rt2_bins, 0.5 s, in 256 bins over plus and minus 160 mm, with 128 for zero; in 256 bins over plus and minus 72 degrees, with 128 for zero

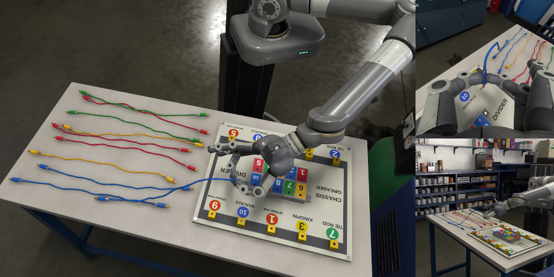R 551 -256 157, 10 -85 -52, -97 -20 14, 4, tips 0 -15 158, 30 98 175, 0 12 161, -30 97 175. Base. Camera 910 -408 919, -55 12 -83, 22 97 0

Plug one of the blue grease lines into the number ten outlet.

0 116 180 98 105 125 134 255 128 128 128 128 127 128 128 128 128 128 128 128 128 128 128
